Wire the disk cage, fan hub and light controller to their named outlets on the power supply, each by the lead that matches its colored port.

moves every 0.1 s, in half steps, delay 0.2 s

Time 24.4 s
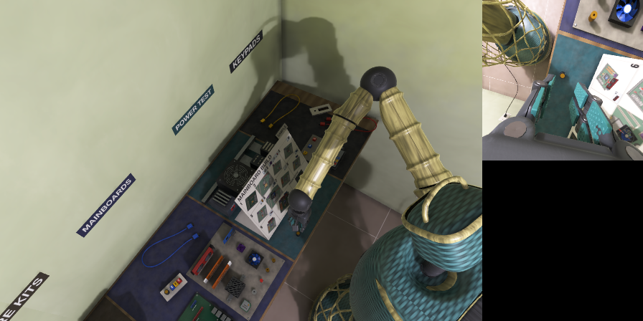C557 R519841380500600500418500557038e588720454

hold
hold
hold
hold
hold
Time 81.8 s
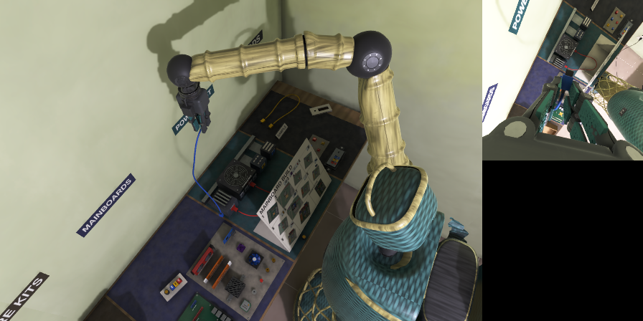C557 R442710422500600500595500470016e562653420

R562498577499440498500e558534577
R561498575500438500500e558538575
R561498575500438500500e556542571
R561498575500440500500e554544568
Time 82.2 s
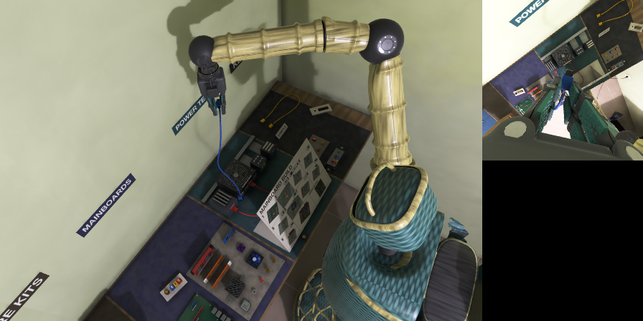C557 R456710440500600500599500515016e576659438

R560500576501440497500e550544561
R557500573501442497500e547546556
R553498566500446500500e546544549
R550498561500450500500e542540543
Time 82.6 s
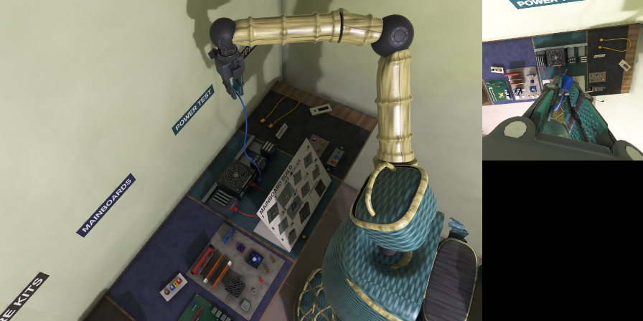C557 R471710459500600500578500563016e591672456

R547498556502454499500e535536535
R540500551502458499500e530534531
R534506545502464499500e526534529
R531516540499468498500
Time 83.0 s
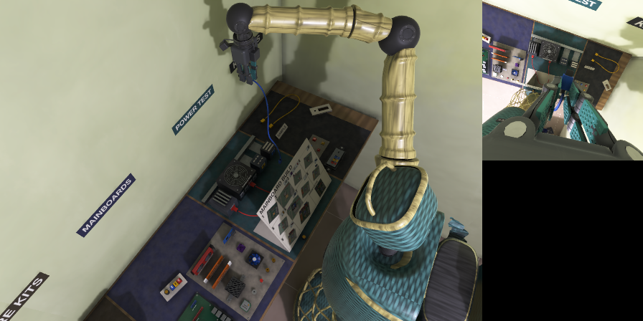C557 R482711473499600500549500587016e600681465

R528536532499472498500
R524556528500476500500
R518570522500482500500
R515576517500486500500e523544531
